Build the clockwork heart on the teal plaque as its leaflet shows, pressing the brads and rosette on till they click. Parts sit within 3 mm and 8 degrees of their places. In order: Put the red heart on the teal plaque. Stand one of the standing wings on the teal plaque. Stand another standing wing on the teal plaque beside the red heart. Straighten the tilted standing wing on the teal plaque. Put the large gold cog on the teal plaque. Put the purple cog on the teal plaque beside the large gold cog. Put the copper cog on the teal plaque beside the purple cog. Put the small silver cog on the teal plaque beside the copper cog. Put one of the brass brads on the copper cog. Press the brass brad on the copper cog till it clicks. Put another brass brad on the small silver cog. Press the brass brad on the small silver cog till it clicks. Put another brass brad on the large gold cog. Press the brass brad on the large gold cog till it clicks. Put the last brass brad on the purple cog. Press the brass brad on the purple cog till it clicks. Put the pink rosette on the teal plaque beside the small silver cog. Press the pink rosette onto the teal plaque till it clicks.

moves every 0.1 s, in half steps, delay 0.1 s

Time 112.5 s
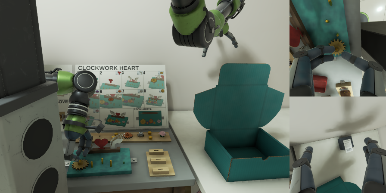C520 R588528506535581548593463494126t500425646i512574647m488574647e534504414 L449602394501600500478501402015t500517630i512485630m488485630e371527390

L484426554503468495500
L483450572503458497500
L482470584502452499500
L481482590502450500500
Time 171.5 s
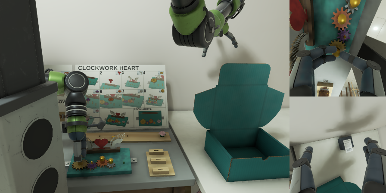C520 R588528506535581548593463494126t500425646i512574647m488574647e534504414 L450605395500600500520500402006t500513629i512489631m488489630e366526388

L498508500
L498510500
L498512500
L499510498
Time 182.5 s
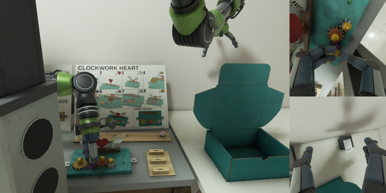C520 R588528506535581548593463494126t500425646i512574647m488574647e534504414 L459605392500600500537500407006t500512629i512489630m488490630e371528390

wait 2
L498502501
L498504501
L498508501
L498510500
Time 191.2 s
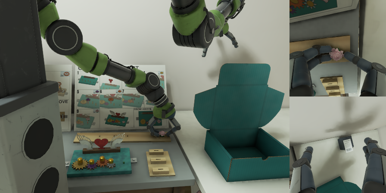C520 R588528506535581548593463494126t500425646i512574647m488574647e534504413 L521613448500600500599500485027t500522629i512478631m488479630e436513418

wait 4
L496496499
hold
Lt500496499i500504498m500503499
hold
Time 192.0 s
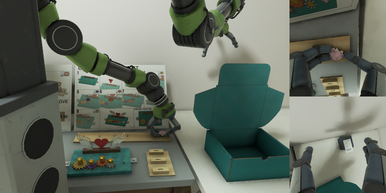C520 R588528506535581548593463494126t500425646i512574647m488574647e534504413 L521613448500600500599500485027t500522629i512478631m488479630e436513417

L497498497
hold
L497484497
L497460495
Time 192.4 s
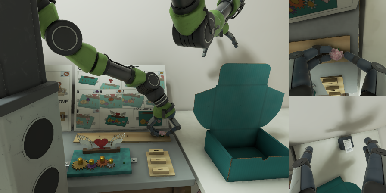C520 R588528505535581548593463494126t500425646i512574647m488574647e534504413 L521613448500600500599500485026t500522629i512478630m488479630e436513417

L491438477500506498500
L479424445500512498500i500504499
L460430413500520498500
L444444389502526499500
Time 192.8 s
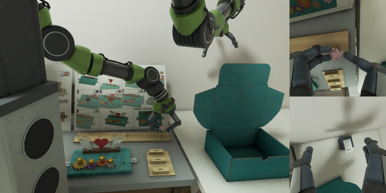C520 R588528506535581548593464494126t500425646i512574647m488574647e534504413 L520606445501600500598499483026t500522629i512478630m488479630e429518413

L435460376502532500500
L430470370502534500500
L429476368500536502500
L429480368500536502500
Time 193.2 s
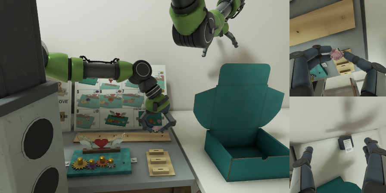C520 R588528505535581548593463494126t500425646i512574647m488574647e534504413 L511598427501600501595499468026t500522629i512478630m488479630e414525403

L424484371498536501500
L416490377498538500500
L406512399498534501500
L402540431498528501500
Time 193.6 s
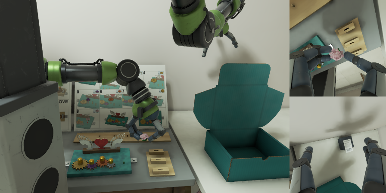C520 R588528505535581548593464494126t500425646i512574647m488574647e534504413 L500595407501600501586500450026t500522629i512478630m488479630e400528397

L414564463500520502500
L440574485
L466564495
hold
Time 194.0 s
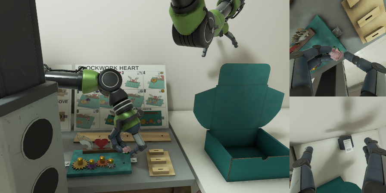C520 R588528505535581548593463494126t500425646i512574647m488574647e534504414 L486603398501600501579500439026t500522629i512478630m488479630e388529394

L494518499
hold
hold
hold
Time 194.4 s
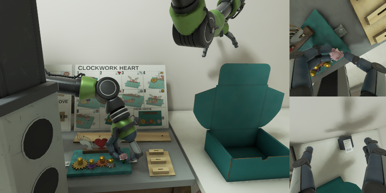C520 R588528506535581548593463494126t500425646i512574647m488574647e534504414 L484608398500600501579500438026t500522629i512478630m488479630e388529394

hold
hold
hold
L500500500
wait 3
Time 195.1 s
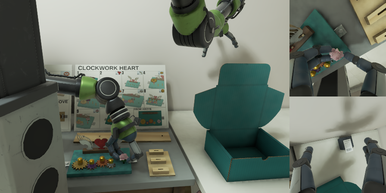C520 R588528505535581548593463494126t500425646i512574647m488574647e534504414 L485608398500600501579500438026t500522629i512478630m488479630e388529394

hold
L500500500
L501502502
L501506502
L500510502
L498512501
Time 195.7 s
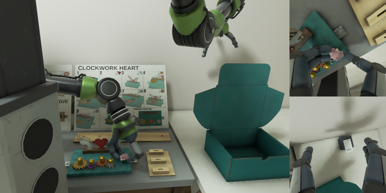C520 R588528505535581548593463494126t500425646i512574647m488574647e534504414 L485609399500600501579500438026t500522629i512478630m488479630e389529394

L498512500
L498508500
hold
hold
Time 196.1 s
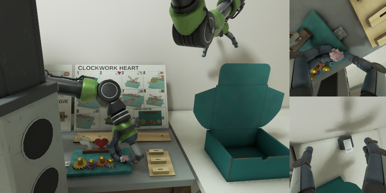C520 R588528505535581548593463494126t500425646i512574647m488574647e534504414 L485611399500600501579500438025t500522629i512479630m488480630e390529394

hold
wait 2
Lt500498500i500501500m500502500
Lt500500501i500501500m500501500
Lt500502500i500498500m500498500
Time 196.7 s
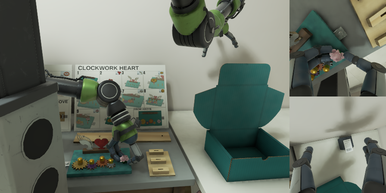C520 R588528505535581548593463494126t500425646i512574647m488574647e534504414 L485611399500600501579500438025t500521629i512480630m488480630e390529394

Lt500503500i500497500m500497500
Lm500497500
hold
Lt500501500i500498500
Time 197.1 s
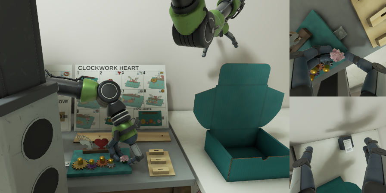C520 R588528505535581548593463494126t500425646i512574647m488574647e534504414 L485611399500600501579500438030t500524629i512477630m488477630e390529394

Lm500499500
L498494500t500501500
L498484500
L498474500498500501500
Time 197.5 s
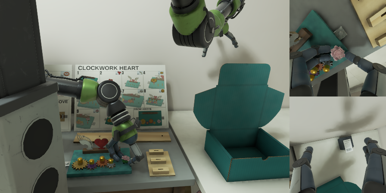C520 R588528505535581548593463494126t500425646i512574647m488574647e534504414 L485611399500600501579500438032t500525629i512476630m488476630e390529394

L498466500
L498470500t500495500i500505500m500505500
L496480499
L494490499t500495500
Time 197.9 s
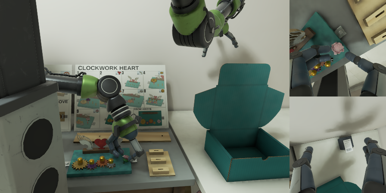C520 R588528505535581548593463494126t500425646i512574647m488574647e534504414 L485606399500600500579500438032t500525629i512476630m488477630e389529394

Lt500495500i500505500m500505500
L494498499t500495500i500505500m500505500
Lt500495500
L494500499t500495500i500505500m500505500
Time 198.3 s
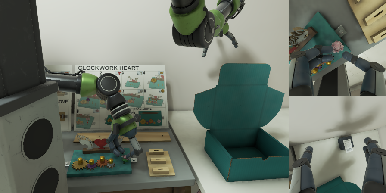C520 R588528505535581548593463494126t500425646i512574647m488574647e534504414 L484605399500600500579500438017t500518629i512483630m488483630e388529394

Lt500495500i500505500m500505500
L494498499t500495500
L494498499t500495500i500505500m500505500
L494502500t500495500i500505500m500505500
